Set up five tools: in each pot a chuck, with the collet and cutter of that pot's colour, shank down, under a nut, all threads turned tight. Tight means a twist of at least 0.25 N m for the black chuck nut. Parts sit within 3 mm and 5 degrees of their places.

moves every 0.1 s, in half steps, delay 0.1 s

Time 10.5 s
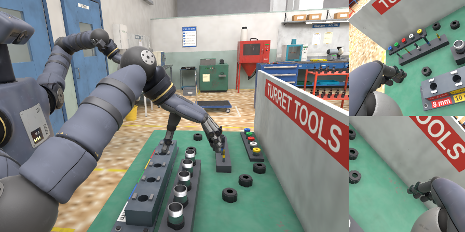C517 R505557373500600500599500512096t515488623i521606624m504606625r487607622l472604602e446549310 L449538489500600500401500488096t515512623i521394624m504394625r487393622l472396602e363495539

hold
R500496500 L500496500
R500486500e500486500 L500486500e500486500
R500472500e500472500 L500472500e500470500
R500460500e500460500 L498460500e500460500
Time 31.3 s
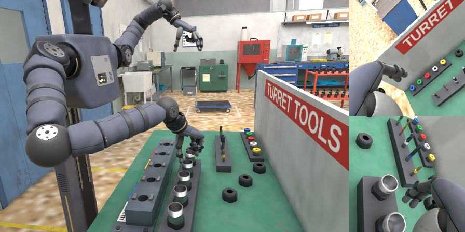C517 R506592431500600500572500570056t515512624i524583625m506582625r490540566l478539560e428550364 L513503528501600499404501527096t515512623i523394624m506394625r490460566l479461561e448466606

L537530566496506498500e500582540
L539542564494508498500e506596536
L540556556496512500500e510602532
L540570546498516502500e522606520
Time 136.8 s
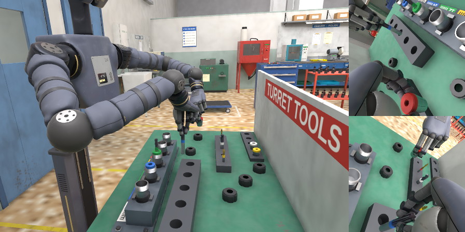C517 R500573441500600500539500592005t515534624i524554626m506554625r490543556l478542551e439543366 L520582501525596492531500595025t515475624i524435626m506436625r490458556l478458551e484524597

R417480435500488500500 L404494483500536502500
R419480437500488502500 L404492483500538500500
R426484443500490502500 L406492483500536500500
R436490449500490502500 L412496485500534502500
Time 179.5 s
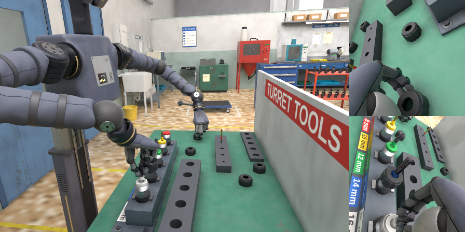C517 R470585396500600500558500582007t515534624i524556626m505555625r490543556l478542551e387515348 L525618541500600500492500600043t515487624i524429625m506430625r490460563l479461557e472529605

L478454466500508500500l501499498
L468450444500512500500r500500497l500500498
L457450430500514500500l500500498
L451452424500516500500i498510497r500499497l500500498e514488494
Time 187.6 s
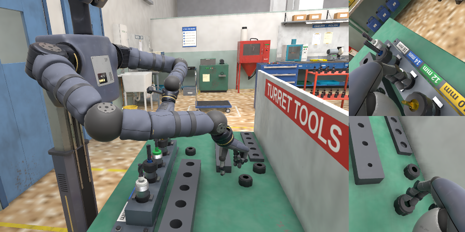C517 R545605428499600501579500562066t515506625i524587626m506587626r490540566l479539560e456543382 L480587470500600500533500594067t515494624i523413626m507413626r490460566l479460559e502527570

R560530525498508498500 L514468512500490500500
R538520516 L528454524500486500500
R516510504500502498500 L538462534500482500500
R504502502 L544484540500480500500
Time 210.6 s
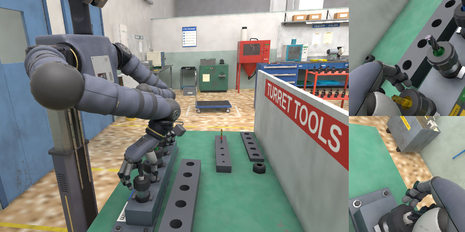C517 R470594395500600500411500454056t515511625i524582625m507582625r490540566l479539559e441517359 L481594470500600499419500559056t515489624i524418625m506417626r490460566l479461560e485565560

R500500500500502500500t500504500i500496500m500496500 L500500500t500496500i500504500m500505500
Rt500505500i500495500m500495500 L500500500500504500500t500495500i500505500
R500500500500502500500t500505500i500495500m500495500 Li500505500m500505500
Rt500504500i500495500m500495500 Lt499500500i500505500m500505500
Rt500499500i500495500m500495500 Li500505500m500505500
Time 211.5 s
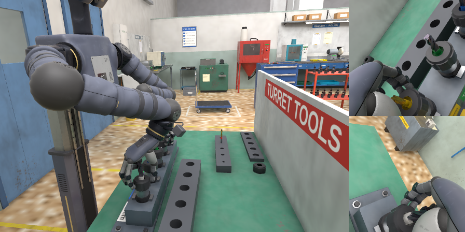C517 R470594395500600500410500456046t515515625i524576625m506576625r490540566l479539559e440517359 L481594469500600500421500561046t515487624i524426625m506426626r490460566l479461560e485565561

R498500502500556500500i499490498r500500497l501500497 L500500500500554500500t501479496i499509498m500510497r500500497l501499497
R498500502500580500500t502520496i499489498m500488497r500500497e478502488 L500500500500576500500i499511498m500511497r500500497l501499497
R500500502500596500500r500500497l501501498 L498498500500594500500t500480496r500500497
R500500502500600500500t501520496r500500497l500500498 L500498500500598500500r500500497l500500498
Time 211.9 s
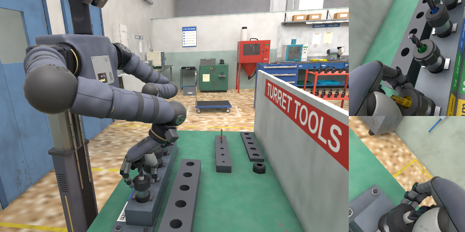C517 R470594396500600500400500495043t515517624i524575625m506575625r490540562l479539556e437518357 L481594470500600500450500586043t516484624i524426625m506426625r490460563l479460556e489556569

R500498502500600498500r500500497l500500498 L500498500498596500500r500500497l500500498
R500500500500596498500e438498475 L500498500498592502500e544424492
R502500500500594500500r500501497l500501498 L500498500500590502500r500499497l500499498
R502500502500594500500 L502500500500592500500
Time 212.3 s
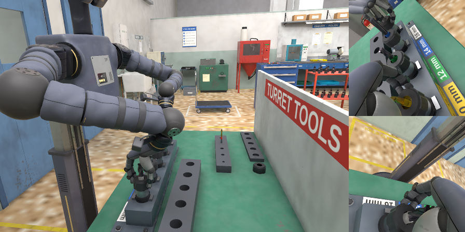C517 R469594396500600500423500563043t515517624i524575625m507575625r490540559l479540554e426519352 L480594470500600500518500598043t515484624i524426625m506426625r490460559l479460554e497540572

R502500502500596500500 L502500500500596500500
R502500500500600498500m499489497r499501499l500501499e414486483 L502498500500600500500r499499498l500499498
R502500500500604498500 L502498500500602500500
R504500500500604498500 L502500500500600500500
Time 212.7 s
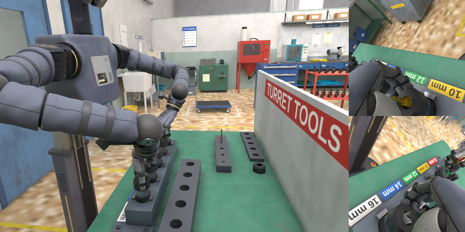C517 R470594396500600500484500599043t516517624i524575625m507575625r490541557l479541552e409517348 L480594470501600500577499564043t516483624i524426625m506426625r490459557l478459552e503535560

R504500500500596500500r500501499l500501499 L502500500500594500500t499480496r500498499
R504500498500588500500 L502498500502588500500
R502500498500576500500 L502498500502576500500
R502500498500566498500 L502500500502564500500e507482440
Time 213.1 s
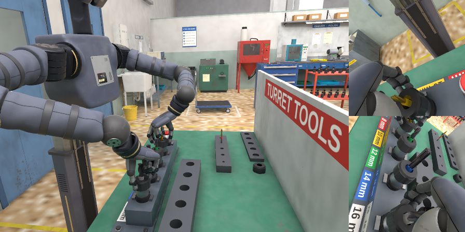C517 R470594396499600500553501585043t516517624i524575625m506575625r490542556l478542551e393514347 L480594470500600499600500500043t516483624i524426625m506426625r490457556l478458551e506535543

R502500498500560498500 L502500500502558500500
R502500498500558500500 L502498500502556498500e504480448
R502500498500558500500 L502498500500556498500
R502500498500556500500 L502500500500556500500
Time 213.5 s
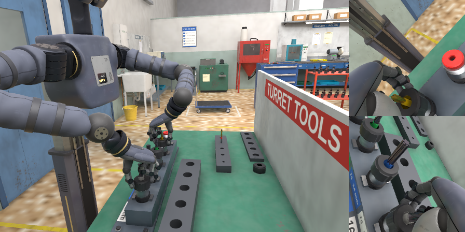C517 R470594396500600500585500553043t516517624i524574625m506575625r490542556l478542551e386513348 L480594470500600500590500456043t515483624i524426625m506426625r490457555l478458551e507532532

R502500498500556500500 L502500500500554500500
R502500498500558500500 L502500500500564498500e496486452
R504500498500562500500 L500500498500584498500e498462442
R504498498500550500500 L500500498500598500500e495450436
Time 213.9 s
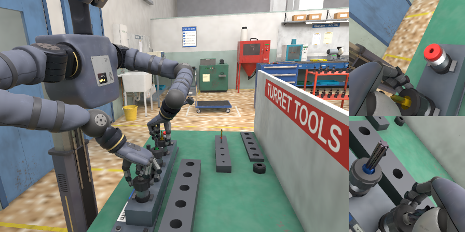C517 R470594396500600500599500514043t516517624i524574625m506575625r490542556l478542551e386514348 L480594470500600500563500422043t514483624i524426625m506426625r490457555l478458551e507530523

R502498498500526498500 L502500500500602500500
Rt500521496r500501500 L502500500500594500500e494468462
R502498498 L500500500500578500500
L500500500500552500500
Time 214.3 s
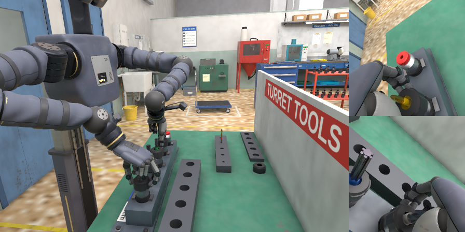C517 R470594396501600500600499491043t516517624i524574625m506575625r490542556l478542551e389516348 L481594470500600500496500400043t514483624i524426625m506426625r490457555l478458551e506521512

L500500500500522500500
hold
hold
R502500498t500511499i499495500m500495499 Lt501490499i499505499m500506499
R502500498500498500500t501500500i500499500m500499500 L500500500500498500500t501500500i500501500m500501500
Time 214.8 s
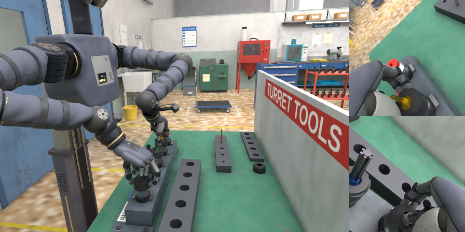C517 R470594396500600500600500491043t515516624i524574625m506575625r490543556l478542551e389516348 L481594470500600500473500404043t514483624i524426625m506426625r490457555l478458551e505519510

R502500498500496502500t500499500i500502500m500502500 Lt500501500i500498500m500499500
Rt500498500i500503500m500503500 L500500498500496500500t500502500i500497500m500497500
R500500500500492500500t499497500i500504500m500504500 L500500498500490500500t500503500i500496500m500496500
R500500500500482500500t499496500i500506500m500506500r500499502l500499501 L500500500500482500500t500505500i500494500m500493500r500501502l500501501
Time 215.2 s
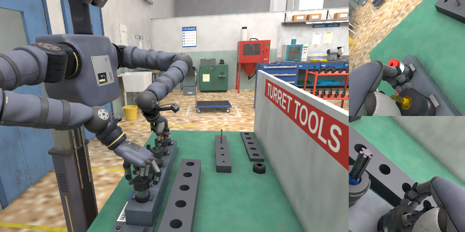C517 R470594396500600500600500492047t516513625i524576625m506576625r490543556l478542551e389516348 L481594470500600500475500403047t514486624i524424625m506424625r490457555l478458551e505519510

R498500500500462500500i500505500r500498504l501498505 L500500500500464500500t500503500r500504503l501503503
R498500502500446500500t500499500r500499503l500499503 L500500500500448500500m501497500r500501505l500501504
R500500502500440500500t500501500r500499506l501498505 L500500502500444500500t501499500r500501504l500501503
R500500500500442500500l500499504 L500500500500444500500r500500507l500501506e504512520
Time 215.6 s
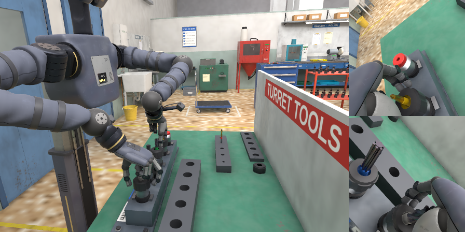C517 R470594396499600500598500518057t515510625i524581625m506582625r490541559l478540554e386514348 L481594470500600500500500400057t514489624i524418625m506417625r490460559l478460553e506522512

R500500500500442500500i500501500r500499505 L500500500500444500500r500501505
R500500500500442500500r500500502 L500500500500446500500r500500504l501500504
R500500502500440500500r500500502l501500501 L500500502498444500500
R500498502500440500500l501500501 L500500500498444500500r500500501e506510534
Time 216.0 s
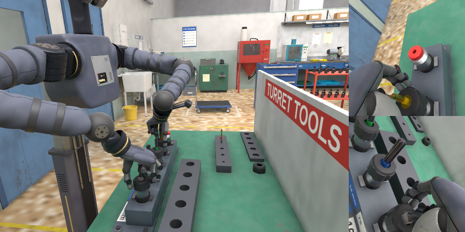C517 R470594395499600500582501557056t515511625i524582625m506582625r490540565l478539558e387513348 L481594470500600501540500408056t515489624i524418625m507418625r490460565l478461559e506525517

R500498504502438500500e536502496 L500500500500442500500
R498500502502426500500l500500501 L500498500500430500500
R500500500500410500500 L500500500500414500500e507512566
R500500502500398500500 L500500500498404502500
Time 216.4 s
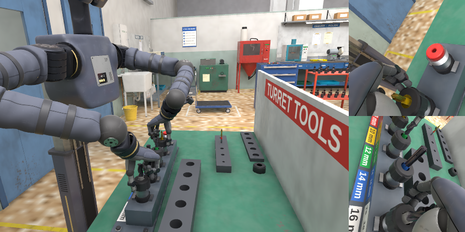C517 R470594395500600500546500589056t515511625i524582625m506582625r490540566l479539559e394514347 L480594470501600500577500436056t515489624i524418625m507418625r490460566l479461560e508527525

R500498504500394500500e590510507 L500500502498400502500e503506588
R498498504500394500500 L500500502500400500500
R498500500500394500500 L500500502500400500500
R498502498500394500500e590506523 L500500500498398500500
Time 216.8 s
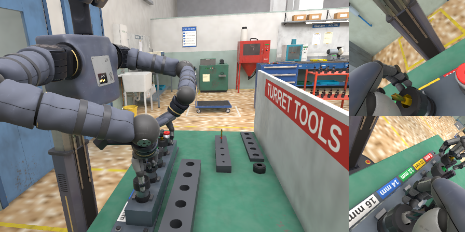C517 R470594396500600500472500596056t515511625i524582625m506582625r490540566l479539560e412517348 L481594470500600501600500504056t515489624i524418625m507418625r490460566l479461560e508529543

R500500498498394500500 L500498500498398500500
R500500500498400500500 L500498500500406500500e485488576
R500502500498408500500 L500500500500414500500
R498502498498414500500 L498500500498418500500
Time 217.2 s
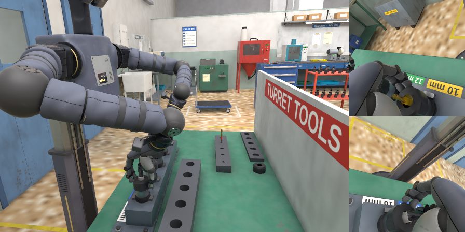C517 R470594396500600501413500550056t515511625i524582625m506582625r490540566l479539560e429518353 L481594470500600501571499570056t515488624i524418625m507418625r490460566l479461560e505528561

R498500498498414500500e544492522 L496498500498418500500e468540550
R500500500498414500500 L496498500500416502500e450590546
R500498502500422500500 L500502500500410500500e438616531
R500500502500432500500 L504502502500402500500
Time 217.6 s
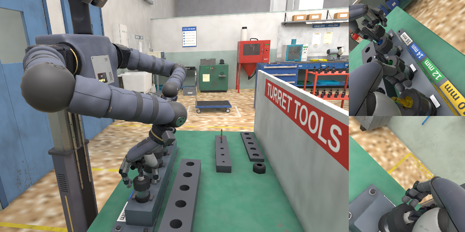C517 R470594395500600500401500487056t515511625i524582625m506582625r490540566l479539560e438517358 L480594469500600500518500598056t515488624i524418625m507418625r490460566l479461560e499536571

R500500498500458500500 L502500500500396500500
R500500498500484500500 L502500498502398498500
L502500498502410498500
L500500498502428500500
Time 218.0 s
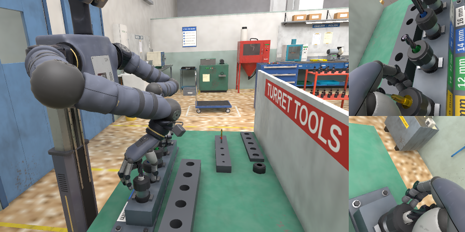C517 R470594396500600500411500455056t515511625i524582625m506582625r490540566l479539560e441516359 L481594470499600500447500585056t515488624i524418625m507418625r490460566l479461560e489556569

L500502500502456500500
L500502502
hold
hold
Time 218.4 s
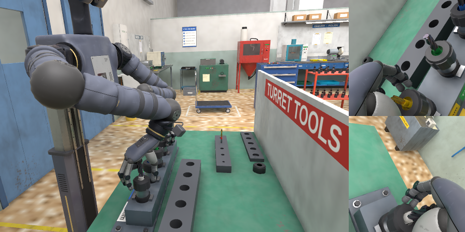C517 R470594395500600500410500455056t515511625i524582625m506582625r490540566l479539560e441516359 L481594470500600500421500562056t515488624i524418625m507418625r490460566l479461560e485564561

R500500500500502500500t500502500i500497500m500498500 Lt500497500i500503500m500503500
Rt500505500i500495500m500495500 L500500500500502500500t500495500i500505500m500505500
R498500500500502500500i500495500 Lt500495500i500505500m500505500
Rt500504500i500495500m500495500 Lt500501500i500505500m500505500
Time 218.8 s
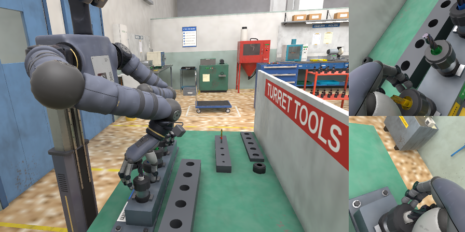C517 R470594395500600500410500456050t515514625i524579625m506579625r490540566l479539560e441516359 L481594470500600500422500562050t515486624i524422625m507421626r490460566l479461560e485564561

R500500500t500504500i500495500m500495500 L500500500t500501500i500505500m500505500
Rt500499500i500495500m500495500 L500500500500502500500i500505500m500505500
R500500500500506500500t500503500i499498500m500499500 L500500500500506500500i499500500m500506500
R500500500500516500500t501512498i499496499m500496498r500500498l500500498 L500500500500516500500t500495500i499501500m500502499
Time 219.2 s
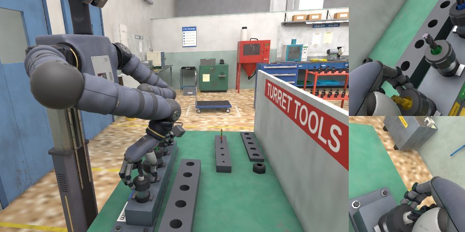C517 R469594395500600500410500457046t515514625i524575626m506575626r490540566l479539560e441516359 L481594470500600500422500563047t515487624i524426625m506426626r490460566l479461560e485564561

R502500502500536500500t501520496i499493498m500493497r500500497l501500497 L498500500500534500500t500486499i499505499m500505498r500500497l500500498
R500500502500556500500t502521496i499491498m500491497 L498500500500554500500t501479497i499509499m500508497
R500500500500578500500t502520496i499489498m500489497r500500497l501501497e478502488 L500500500500576500500t500479496i499509498m500510497r500500497l501500497
R500500500500596500500r500500497 L500500500500592500500t500479496i499511498m499511497r500500497
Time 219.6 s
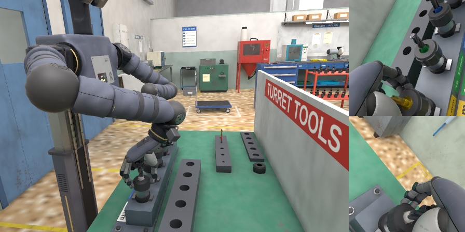C517 R470594396500600500401500488043t515518624i524576625m507576625r490540563l479539557e439518358 L481594470500600500445500584044t516485624i523426625m506426625r490460564l479461558e487559566

R500500502500600500500l500500498 L500500502500596500500m499512497r500500497l501499498
R500500500500598500500i498489498r500500497l500500498 L500500502498596500500r500500497l500500498
R500500500500594500500e438496475 L502500502498592502500r500500497l500500498e544426490
R500500502500592500500m499489498r500501497l500501498 L502500502500590502500
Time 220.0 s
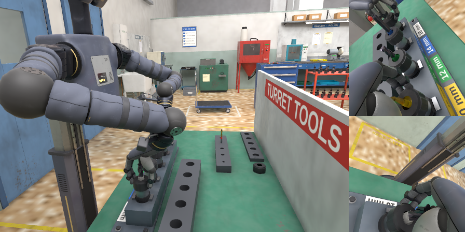C517 R470594396500600500418500558043t515518624i524575625m507575625r490540560l479540554e429519354 L480594470501600500513500599043t516484624i523427625m506427625r490460560l479460555e495544572

R500500502500594500500 L502500500500590500500r500499497l500499498
R502500502500598498500 L502500500500594500500
R502500500500600498500r499501498l500501498e414486483 L502500502500598500500
R502500500500604500500 L502500502500602500500t498479496r499499499l500499498
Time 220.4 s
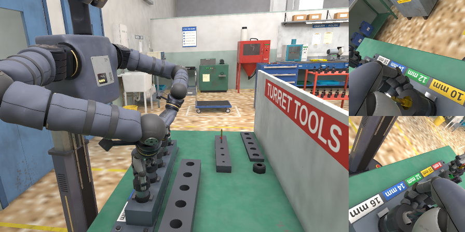C517 R470594396500600500476500597043t516517624i524575625m506575625r490541558l479541552e414518349 L480594470500600500572500569043t517484624i523426625m506427626r490459557l479459553e502536564

R502500500500602500500 L504500500500600500500
R502500500500596498500 L504500500502594500500
R502500500500588498500 L504500500502588500500t498480496r500499499
R504500500500576500500 L504500500502576500500e507490428
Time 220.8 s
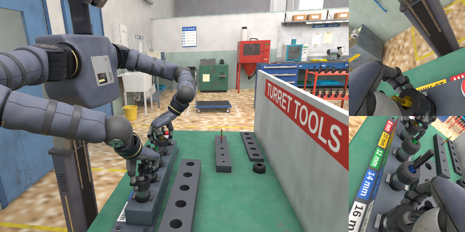C517 R470594396500600499547501588043t516517624i524575625m506575625r490542556l478542551e396515347 L480594470500600500600500506043t516484624i523426625m506426626r490458557l478459551e506536547

R504500500500564500500 L502500500500562500500e507480440
R502500498500558500500 L502500500500556498500
R502500498500558500500 L504500500502556498500e504480448
R502500498500558500500 L504500498502556498500
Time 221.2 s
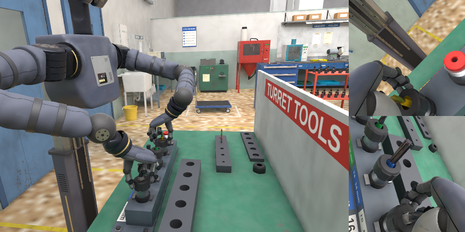C517 R470594396500600500582501557043t516517624i524575625m506574625r490542556l478542551e387513348 L480594470500600499592500461043t515484624i523426625m506426626r490458556l478458551e507533535

R502500498500556500500t500521496r500501500 L502500498500556498500
R502500498500556500500 L502500498500556500500
R502500498500558500500 L502500498500566498500
R502500498500562500500 L502500498500584498500e496468442
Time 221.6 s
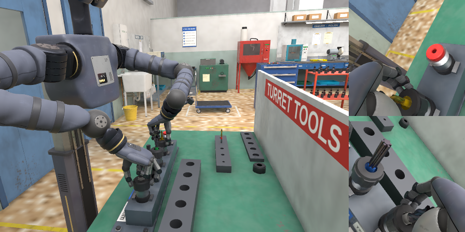C517 R470594396500600500598500519043t516517624i524575625m506574625r490542556l478542551e386514348 L480594470499600500568500427043t515484624i523426625m506426626r490458556l478458551e507531525

R504500498500550498500 L502500498500598498500e495448434
R504500498500526498500 L502500498502604498500
L502500498500596498500e494466458
L502500498500578498500
